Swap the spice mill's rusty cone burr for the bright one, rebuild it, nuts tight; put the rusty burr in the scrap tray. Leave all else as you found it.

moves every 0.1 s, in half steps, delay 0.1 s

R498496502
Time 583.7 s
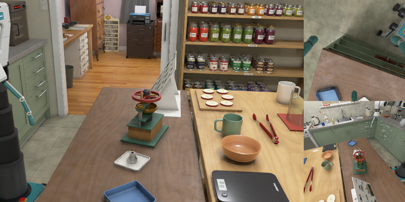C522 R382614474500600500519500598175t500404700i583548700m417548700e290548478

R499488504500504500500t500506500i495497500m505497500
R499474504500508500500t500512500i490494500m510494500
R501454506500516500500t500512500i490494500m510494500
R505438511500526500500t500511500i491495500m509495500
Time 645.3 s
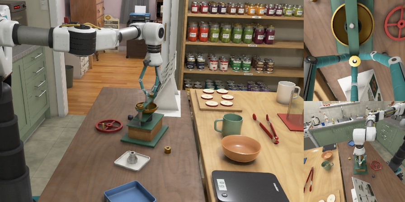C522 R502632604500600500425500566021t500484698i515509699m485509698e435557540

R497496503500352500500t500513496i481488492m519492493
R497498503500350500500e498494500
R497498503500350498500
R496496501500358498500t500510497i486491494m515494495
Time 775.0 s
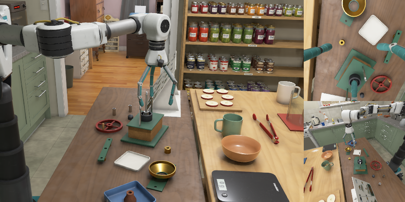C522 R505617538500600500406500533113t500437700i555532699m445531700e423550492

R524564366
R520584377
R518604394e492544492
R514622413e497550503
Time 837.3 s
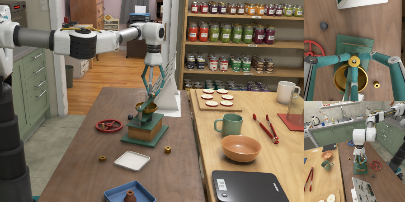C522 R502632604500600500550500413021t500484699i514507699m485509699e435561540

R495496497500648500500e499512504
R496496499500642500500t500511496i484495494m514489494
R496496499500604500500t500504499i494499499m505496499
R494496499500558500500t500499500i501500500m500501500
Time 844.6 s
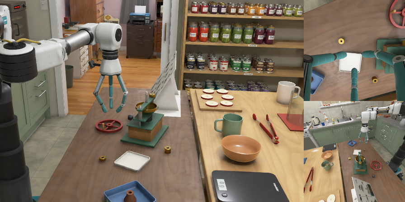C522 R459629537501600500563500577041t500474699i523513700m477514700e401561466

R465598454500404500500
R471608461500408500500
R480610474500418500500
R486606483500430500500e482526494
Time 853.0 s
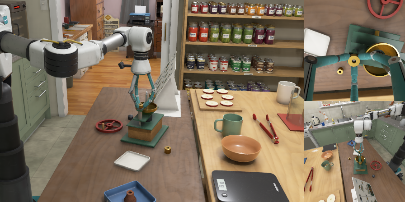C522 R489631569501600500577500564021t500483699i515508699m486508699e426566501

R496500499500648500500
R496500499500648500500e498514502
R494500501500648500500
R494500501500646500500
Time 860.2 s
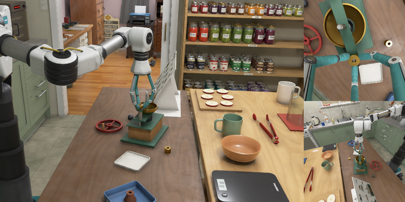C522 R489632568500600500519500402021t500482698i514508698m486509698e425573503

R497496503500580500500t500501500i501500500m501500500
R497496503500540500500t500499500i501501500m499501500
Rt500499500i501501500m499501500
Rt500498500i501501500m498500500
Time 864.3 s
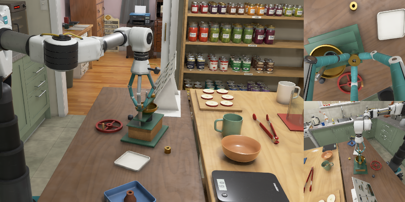C522 R489632569500600500402500479021t500483699i515508699m485508699e427561500

R496496501500650500500t500515495i480490492m519490492
R496496501500650500500
R496496501500650500500
R496496501500648500500
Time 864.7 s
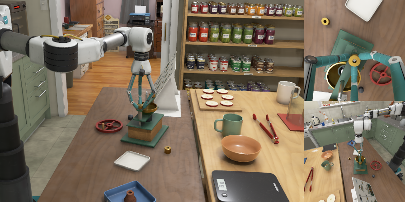C522 R489632569500600500421500561021t500483698i515508698m485508699e427563500

R496496501498648500500e501506504
R496496501498648500500
R496496501500648500500
R497496503500648500500
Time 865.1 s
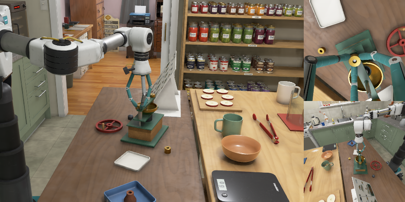C522 R489632569500600500495500600021t500484698i515509699m485508699e426564501

R497496503500650500500m520490492e498512502
R497496503500650500500
R497496503500650500500
R497496503500648500500
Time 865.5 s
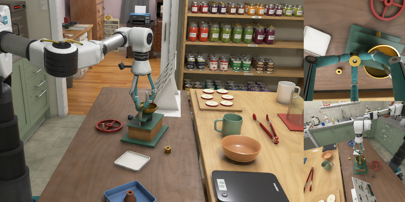C522 R489632568500600500573500568021t500484698i515509699m486509699e426566501

R497496503500648500500e498512502
R497496503500648500500
R497496503500648500500
R498496502500648500500
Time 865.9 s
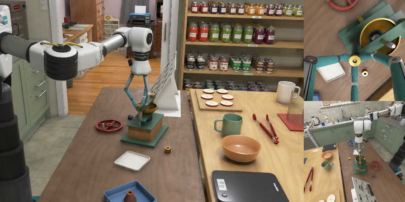C522 R488632569500600500599500488021t500484698i515509699m486509699e426569502

R498496502500650500500e498512502
R498496502498650500500
R498496502498650500500
R498496500498648500500
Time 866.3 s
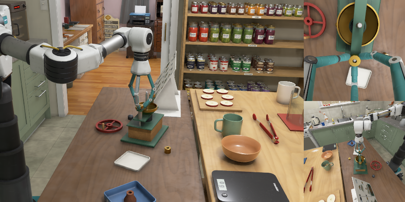C522 R488632569500600500555500417021t500484698i515508699m486509698e426571503

R498496500500640498500t500510497i484492494m515493494e497518503
R498496500500602498500t500503499i495497498m505498498
R498496500500558498500t500499500i501500500m499500500
R498496500500524500500t500499500i501501500m499501500
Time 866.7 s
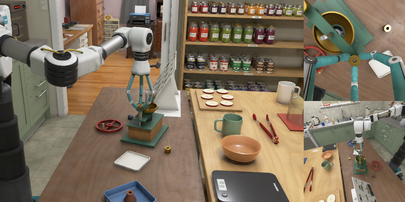C522 R489632569500600500483500401024t500482699i516508699m485509699e425574503

Rt500499500i501502500m499501500
Rt500499500i502502500m498501500
Rt500497500i503502500m497502500
Rt500497499
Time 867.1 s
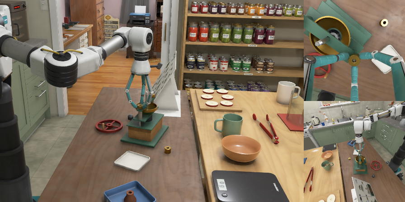C522 R489632569500600500479500402028t500480699i518510699m483510699e425574503

Ri502501500m498501500
R497498503500474500500t500498500m498501500
R497498503500428500500t500498501i502501500
R497498503500386500500m498501500e501486494
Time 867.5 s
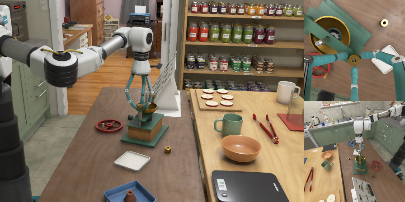C522 R489632569500600500487500401034t500476698i521511699m480512699e425574503

R497498503500362500500t500499501i501501501
R498498502500354500500m499500501
R498498500500350500500e503480495
R498498500500350500500
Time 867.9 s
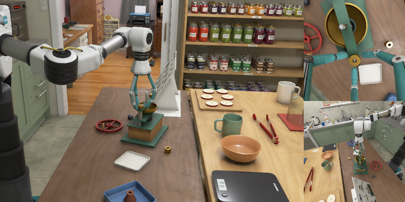C522 R489632569500600500561500420038t500475699i522513700m478513699e426571502

R498496500500350500500
R496498501500350500500
R498496502500350500500e501482494
R498496502500350500500
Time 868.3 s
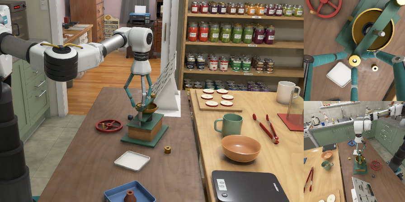C522 R489632568500600500600500496038t500475699i522513700m478512700e426568502

R498496502500352500500
R497498503500352500500
R497498503500352500500e499486494
R497496503500350500500
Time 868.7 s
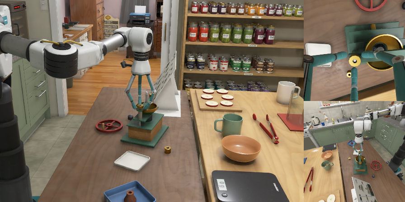C522 R489632569500600500568500574038t500475699i522513700m478512700e426566501

R498496502500350500500
R497498503500350500500
R498498502500350500500e502488500
R498498500500350500500
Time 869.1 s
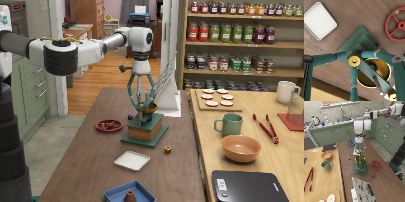C522 R489632569500600500487500599038t500475699i522513700m478512700e427564501

R498496500500350500500
R496498501500350500500
R497498503500350500500e500492498
R497498503500352498500t500505500i495497500m505497500
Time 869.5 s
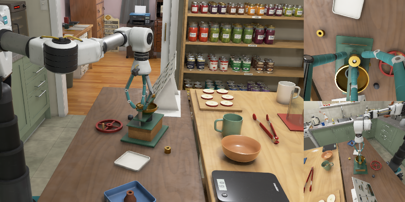C522 R489632568500600500415500553038t500475699i522513700m478512700e427562501

R498496502500352498500
R498498502500350500500t500505500i495497500m505497500e500490498
R498496502500350500500t500501499i498499499m502499499
R498498502500378500500t500506498i492496497m508496497
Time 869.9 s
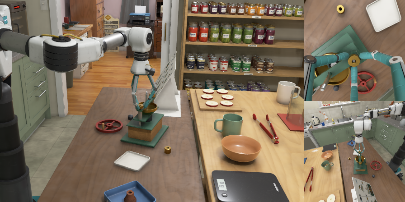C522 R489632568500600500405500469026t500480699i517510700m483509700e427560500

R496498501500426500500t500512496i485491494m516491494
R496498501500494500500t500517495i480488492m522489492
R496496501500562500500i481487492e500500498
R498498500500610500500t500510497i487491495m515495495
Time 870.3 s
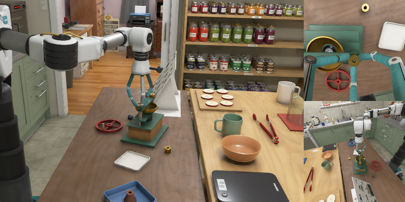C522 R489632569500600500422500438021t500483698i514509698m485507699e427560500

R498498500500636500500
R498498500500642500500
R498498500498644500500t500511497i485492495m515493495e498506500
R498496500498644500500t500513497i483490494m517492494
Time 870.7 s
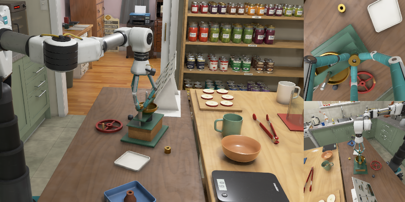C522 R489632569500600500400500509021t500482698i515508699m485508699e427562500

R498498500498644500500t500514496i481489493m520491493
R496498501500644500500t500515495i480488492m521490492
R496498501500644500500t500514495
R496498501500646500500e498510498
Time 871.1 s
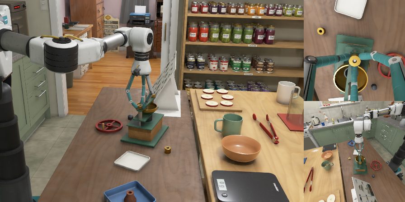C522 R489632569500600500440500580021t500484698i515509699m485508699e427563501

R496498501500646500500
R496498501500644500500
R497498503500644500500
R497498503498644500500e501508506
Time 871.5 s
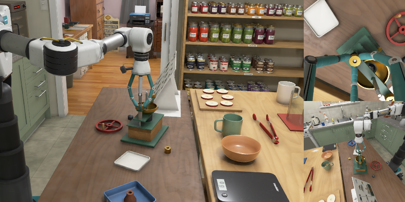C522 R489632568500600500521500598021t500484698i515509699m486509699e426565501

R497498503498644500500t500508498i486492495m514493495
R497496503500644500500
R497498503500644500500i484492494
R497498503500620500500i483492494
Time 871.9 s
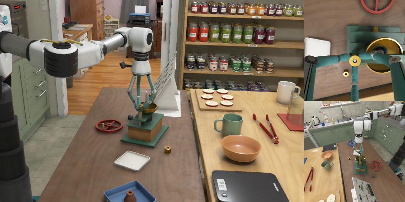C522 R489632568500600500587500550022t500483699i516508699m486509699e426567501

R498498502500576500500
Ri482495494m512490495
Ri482498495m511488495
Rt500510497i480499495m512487495
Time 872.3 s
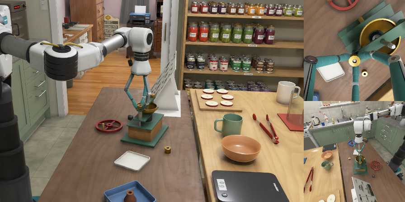C522 R489632569500600500600500509021t500483699i516505699m487511699e426568502

Rt500512496i478498493m513485494
R498498500500506498500t500516494i473495490m519482491
R498498500500532500500t500518493i471494489m521481489e500496498
R498498500500564500500i470494489m522480489
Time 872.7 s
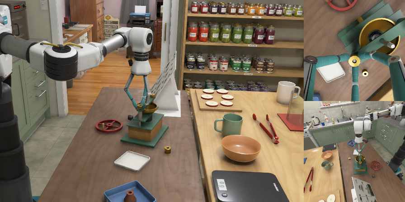C522 R489632569500600500600500507020t500484698i515506699m487510699e426568501

R498496500498586500500
R498496500498596500500i470495489m522479489
R498496500500598500500
R498498498500600500500t501517494i469496489m521478489
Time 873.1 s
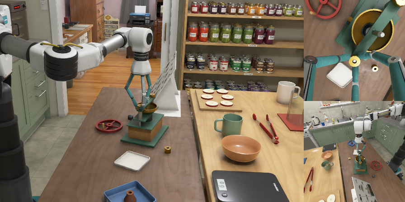C522 R489632569500600500592500460020t500484698i515506699m487510699e426570502

R498498498500600500500e498510500
R498498498500600500500t501517494i469498489
R498496500498600500500
R498496498500594500500t501517494i468499489m520477489
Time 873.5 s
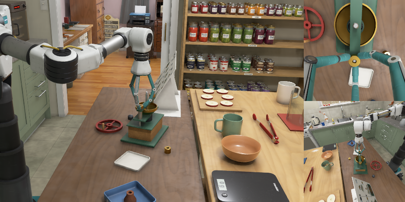C522 R489632569500600500555500417020t500484698i515505699m487511699e426571502

R498498498500568500500t501517494i467500488m519475488
R496498499i467502489m518474489
hold
Rt501517494m517472488
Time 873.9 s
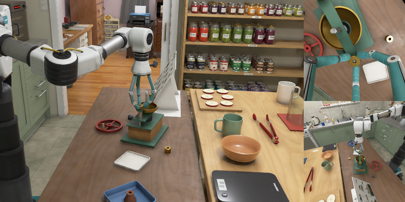C522 R489632569500600501523501403020t500484698i515504698m487512699e425573503

hold
R496496499498502500500t501517494m517471488
hold
Rt501517494m516470488
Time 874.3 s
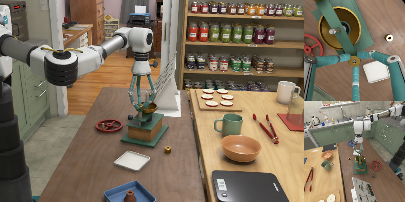C522 R489632569500600500522500402020t500484698i515504698m487511699e426573503

hold
R496498499500518500500t501523491i459501484m523466483
R496498499500546500500t501525491i457501483m525465482e500500500
R494498501500556500500t501526490i456501482m526464481
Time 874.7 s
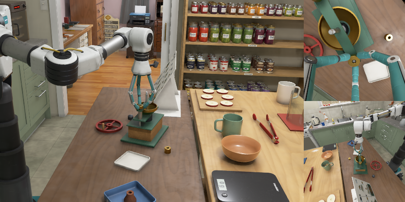C522 R489632569500600500517500401020t500484698i515504698m486510699e426573503

R494496499500542500500t501525490
Rt501525491i457502483m525464482
Rt501524491i458502483m524463482
Rt501524491m523462482
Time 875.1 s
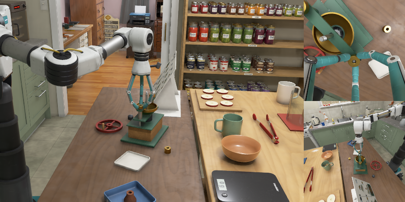C522 R489632569500600500496500400019t500484698i515504698m487511699e425573503

R494498501t501524491
Rt501518493i469496488m522475487
Rt500506498i489500497m506490497
R494496501500498500500t500499500i500501500m499500500
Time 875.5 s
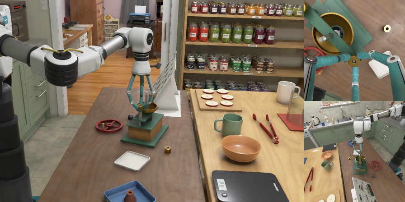C522 R489632569500600500495500400020t500483698i515503698m487511699e425573503

Rt500499500i500502500m498500500
Rt500499500i500503500m497500500
Rt500499500i500503500m498501500
Rt500495500i504506500m494503500
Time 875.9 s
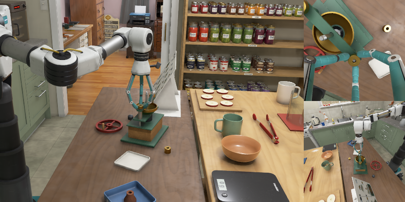C522 R489632569500600500496500400025t500481698i518504699m484511699e425573503

Rt500492500i505508500m494502500
Rt500494501i505507500m495501500
R498498502498480500500t500498501i502504500
R498498502498438500500i500501501
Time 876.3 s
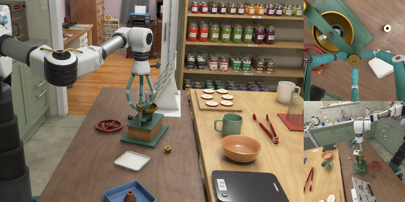C522 R489632568500600500497500400040t500473699i523513699m478514699e425573503

R498498502500398500500
R497498503500374500500e501486494
R497498503500366500500t500504500i496498500m503497500
R497498503500364500500t500509500i495497499
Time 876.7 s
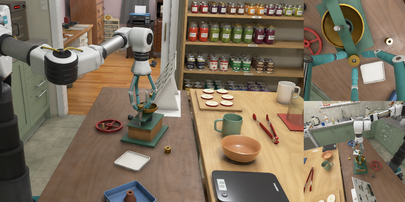C522 R489632568500600500551500414040t500474699i523513700m478514699e426571502

R498496502500364500500t500504500i495497499m503497500e501482494
R498496500500364500500t500504500i496498500m504498500
R498496500500384500500t500503500i497498500m504498500
R498498500500428500500t500500501i500501500m500501500
